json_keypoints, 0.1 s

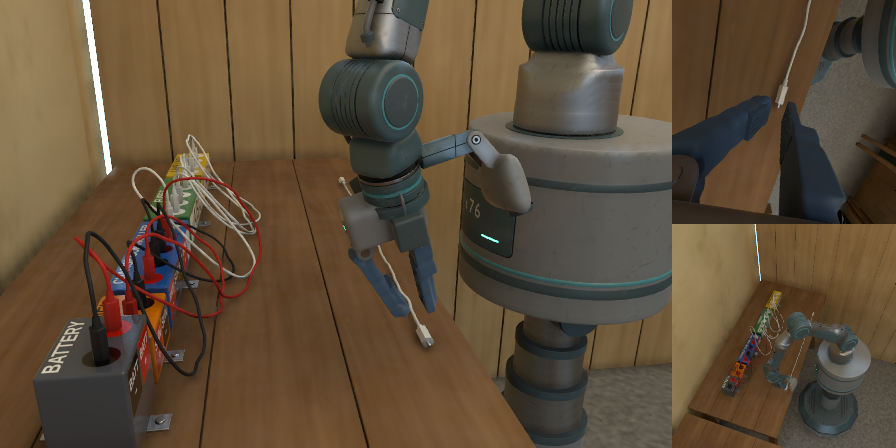R 376 209 846, -31 -10 -95, -94 18 29, 17. Base. Camera 670 762 1160, -31 -89 -34, -95 33 0
{"arm": {"points": [413.0, 220.7, 959.9, 393.3, 205.2, 841.1, 358.3, 211.9, 851.8]}, "base": [0.0, 0.0, 0.000]}

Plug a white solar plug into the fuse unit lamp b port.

{"arm": {"points": [393.9, 196.9, 932.3, 374.0, 181.1, 813.6, 339.0, 187.6, 824.4]}, "base": [0.0, -0.1, 0.000]}
